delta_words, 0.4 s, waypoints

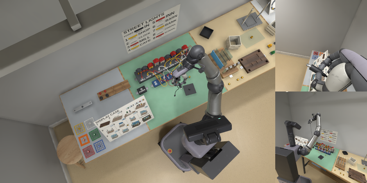R 129 1039 318, 8 80 -59, -99 0 -14, 1, tips 14 28 90, 16 46 91, 5 38 52, -8 37 46. Base. Camera 1687, -9 96 27, 100 9 0

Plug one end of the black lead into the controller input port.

R close 1t501510495i502490494m500500500r500500500 B500500500
